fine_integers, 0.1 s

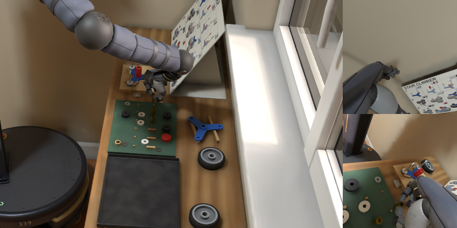R 457 -310 798, 0 0 -100, -35 94 0, 1, tips 18 34 106, 18 57 108, 7 43 70, -10 40 62, -21 39 56. L 611 -23 1314, 0 0 -100, -100 0 0, 96, tips 15 12 123, 21 -106 124, 4 -106 125, -13 -107 122, -28 -104 102. Camera 111 -1605 1815, 24 74 -63, 97 -24 8
45668,-30985,79777,-5506,30923,-37,104,1799,3420,10572,1844,5710,10785,662,4339,7015,-960,3986,6155,-2087,3935,5623,61072,-2330,131393,22219,-22203,-30,9600,1505,1197,12309,2109,-10566,12424,398,-10620,12530,-1253,-10689,12155,-2814,-10437,10222

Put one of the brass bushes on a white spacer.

44146,-27505,82257,-5504,30929,-22,0,1839,3563,10486,1944,5310,10585,662,4339,6715,-960,4086,5955,-2079,3932,5479,61031,-2283,131413,22220,-22204,-19,9600,1505,1198,12309,2109,-10566,12424,398,-10619,12530,-1253,-10689,12155,-2814,-10437,10222
